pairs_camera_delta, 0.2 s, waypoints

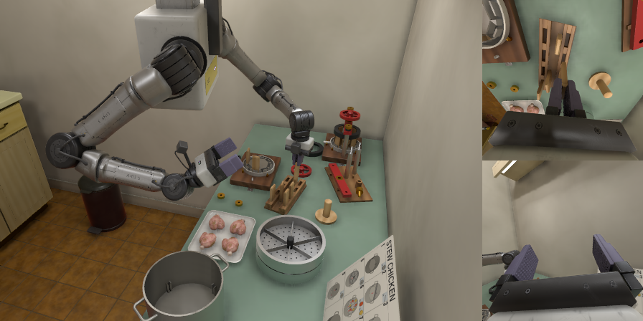R -21 -19 953, 85 -52 -11, 17 46 -87, 94. L 221 1 1411, 1 84 54, 87 27 -42, 8. Base. Camera 1757, 0 -84 -54

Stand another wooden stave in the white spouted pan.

R: position x=+0 y=+0 z=+0 | L: position x=-16 y=-36 z=+4 rotation rx=-0.2 ry=+0.0 rz=+0.7 grip=-8 | base forward=+0 left=+0 turn_left=+0.0
